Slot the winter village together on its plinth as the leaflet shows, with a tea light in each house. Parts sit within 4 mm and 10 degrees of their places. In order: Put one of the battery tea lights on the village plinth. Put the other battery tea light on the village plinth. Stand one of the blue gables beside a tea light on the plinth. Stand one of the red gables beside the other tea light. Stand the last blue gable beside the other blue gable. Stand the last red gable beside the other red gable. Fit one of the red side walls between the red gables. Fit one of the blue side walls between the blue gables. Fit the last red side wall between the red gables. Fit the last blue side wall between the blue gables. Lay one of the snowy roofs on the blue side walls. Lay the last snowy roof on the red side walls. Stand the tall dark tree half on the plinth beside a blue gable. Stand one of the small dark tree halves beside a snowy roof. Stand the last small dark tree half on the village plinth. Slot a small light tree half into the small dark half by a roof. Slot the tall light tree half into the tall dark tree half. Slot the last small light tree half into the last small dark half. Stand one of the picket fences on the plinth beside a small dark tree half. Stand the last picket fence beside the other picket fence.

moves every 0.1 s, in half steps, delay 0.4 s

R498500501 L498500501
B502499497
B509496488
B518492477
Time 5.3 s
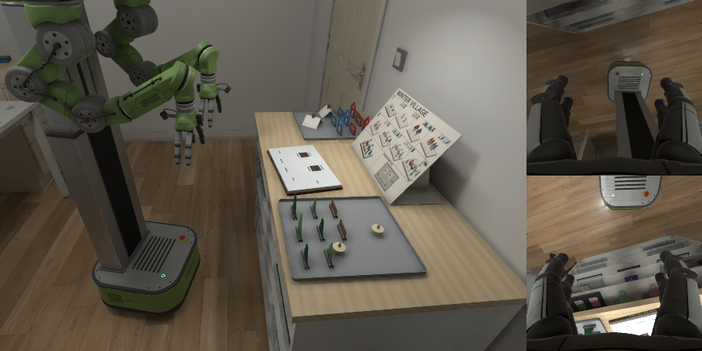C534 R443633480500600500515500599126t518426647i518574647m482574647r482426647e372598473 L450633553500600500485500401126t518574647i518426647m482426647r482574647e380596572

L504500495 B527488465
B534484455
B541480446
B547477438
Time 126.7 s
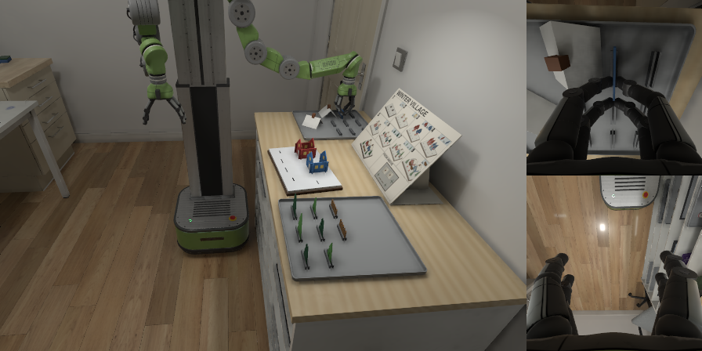C534 R407628532500600500599500512126t518426647i518574647m482574647r482426647e381593599 L609653626500600500599500510000t519507646i518492647m482495647r482506646e532597618

L494460494500502500500
L489452483500506500500
L476456456500516500500
L463464426500526500500
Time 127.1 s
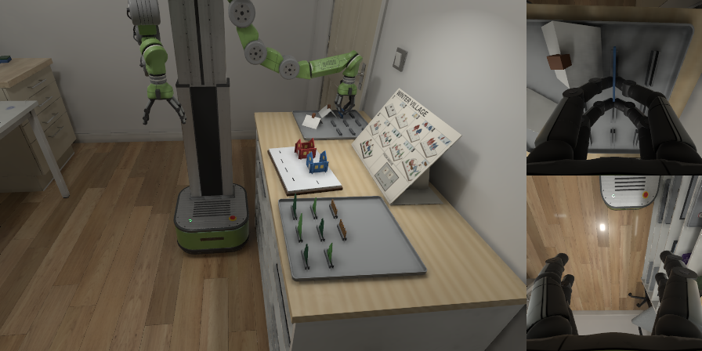C534 R407628532500600500599500512126t518426647i518574647m482574647r482426647e381593599 L609653626500600500599500510000t519506645i518493646m482496646r482505645e532597618

L455474410500530500500
L453478407500532500500
L452480405499532503500
L453480407499532503500
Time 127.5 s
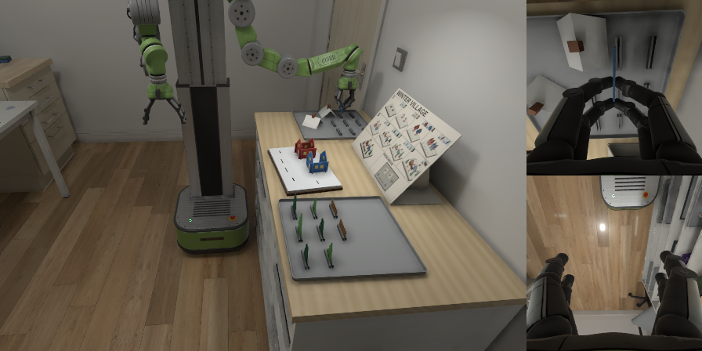C534 R407628532500600500599500512126t518426647i518574647m482574647r482426647e381593599 L606643619501600500600499502000t519506645i518493646m482496646r482505645e530595616

L453482407500532500500
L453482407500534500500
L453480407499534503500
L453480407499532503500
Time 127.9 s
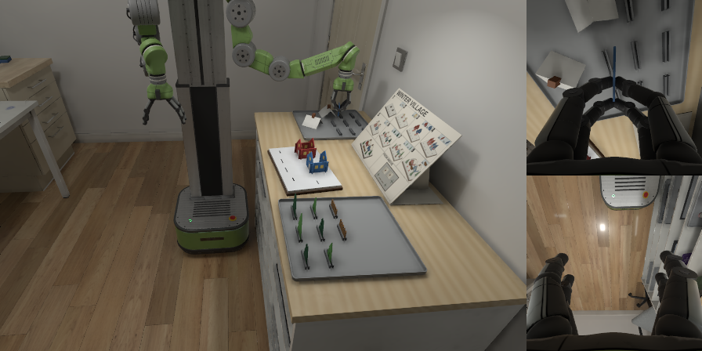C534 R407628532500600500599500512126t518426647i518574647m482574647r482426647e381593599 L597639601501600500598499481000t519506645i518493646m482496646r482505645e522596608

L452480405498532501500
L451482408498532501500
L451480408500532500500
L451480408500532500500
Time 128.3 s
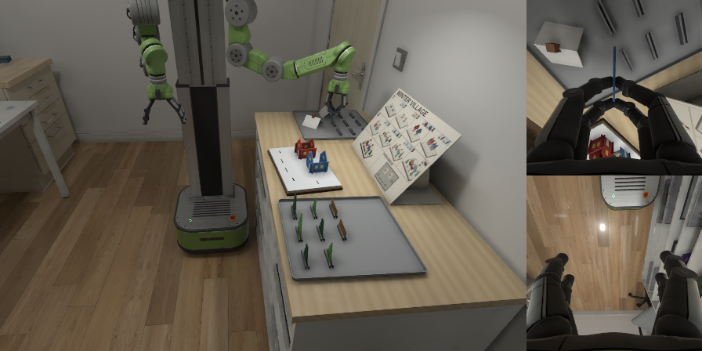C534 R407628532500600500599500512126t518426647i518574647m482574647r482426647e381593599 L586634578501600501589500455000t519506645i518493646m482496646r482505645e516595601

L452480409498532501500
L454478408498532501500
L453480407498532501500
L453482407498532501500
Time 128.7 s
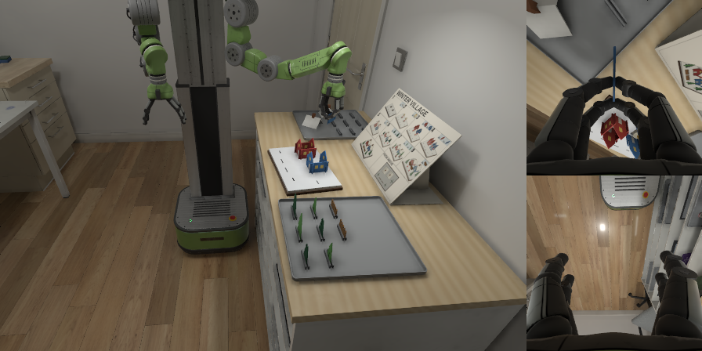C534 R407628532500600500599500512126t518426647i518574647m482574647r482426647e381593599 L575630557501600501576500435000t519506645i518493646m482496646r482505645e512592594

L451486408500532500500
L451492408499532498500
L454504408497532499500
Re500502500 L456514412498530501500e494482454
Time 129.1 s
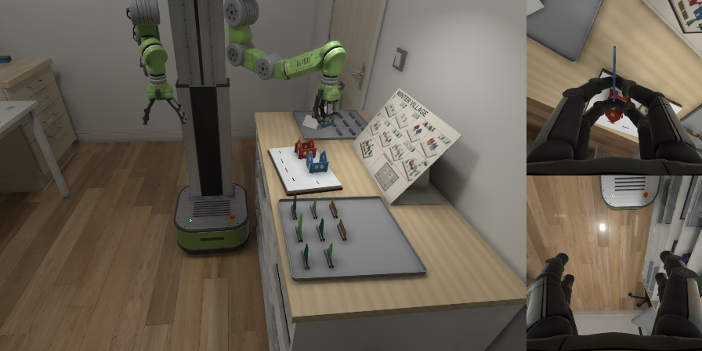C534 R407628532500600500599500512126t518426647i518574647m482574647r482426647e381593599 L565627536501600501557501418000t519506645i518493646m482496646r482505645e510588585

L459522424498526501500
L467526438497522499500
L478528459497514499500
L487522477497508499500
